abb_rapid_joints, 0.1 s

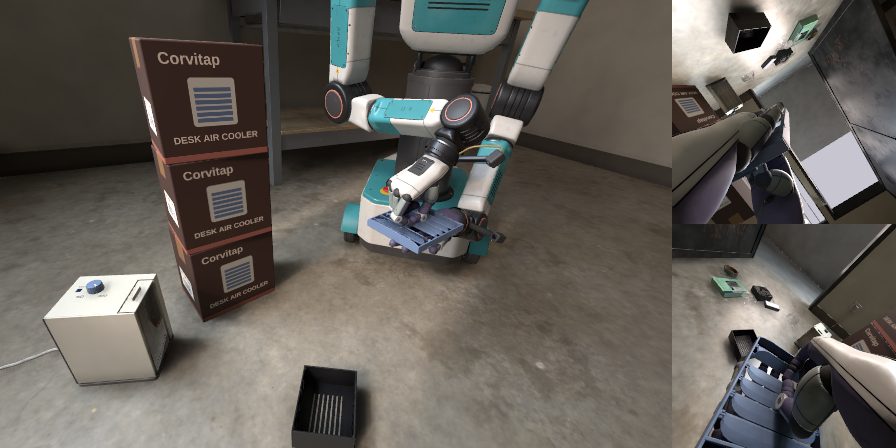R joints 14 7 -55 111 -45 -102 94, 366 -22 278, 1 0 -100, 69 -73 1, 0, tips 16 43 98, 20 54 102, 7 33 73, -8 29 66, -17 31 58. L joints 0 -1 -13 68 153 -72 21, 365 19 333, 47 -22 85, -62 61 50, 27, tips 56 -104 74, 27 -141 91, 5 -149 97, -18 -140 95, -40 -121 81. Torso joints 8. Camera 919 -44 575, -85 -19 -49, -24 97 5
T_ROB_R: MoveAbsJ [14.4,7.2,-54.5,111.0,-44.7,-101.6,94.2], vmax, fine, tool0;
T_ROB_R: g_MoveTo 0.0;
T_ROB_R: Set_thumb [16.2,43.4,98.2];
T_ROB_R: Set_index [19.7,53.8,102.1];
T_ROB_R: Set_middle [6.9,32.9,72.8];
T_ROB_R: Set_ring [-8.0,29.5,65.9];
T_ROB_R: Set_little [-17.0,30.5,58.5];
T_ROB_L: MoveAbsJ [-0.1,-1.3,-12.9,68.4,152.5,-72.3,21.2], vmax, fine, tool0;
T_ROB_L: g_MoveTo 26.6;
T_ROB_L: Set_thumb [55.5,-103.7,74.4];
T_ROB_L: Set_index [26.8,-141.3,91.0];
T_ROB_L: Set_middle [4.6,-149.3,97.2];
T_ROB_L: Set_ring [-17.7,-139.6,95.2];
T_ROB_L: Set_little [-40.1,-120.7,80.6];
Set_torso [8.4];

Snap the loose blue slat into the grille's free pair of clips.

T_ROB_R: MoveAbsJ [14.4,7.3,-54.4,110.0,-44.4,-101.0,94.6], vmax, fine, tool0;
T_ROB_R: Set_thumb [18.2,44.2,101.6];
T_ROB_R: Set_index [20.3,49.3,100.4];
T_ROB_R: Set_middle [6.8,32.8,72.6];
T_ROB_R: Set_ring [-8.6,29.8,64.4];
T_ROB_R: Set_little [-16.1,30.7,59.6];
T_ROB_L: MoveAbsJ [-0.3,-1.5,-13.1,69.2,152.9,-72.2,21.9], vmax, fine, tool0;
T_ROB_L: g_MoveTo 11.7;
T_ROB_L: Set_thumb [54.8,-104.0,74.1];
T_ROB_L: Set_index [26.7,-140.8,91.8];
T_ROB_L: Set_middle [3.5,-138.2,108.2];
T_ROB_L: Set_ring [-17.8,-138.5,96.3];
T_ROB_L: Set_little [-40.1,-119.4,81.0];
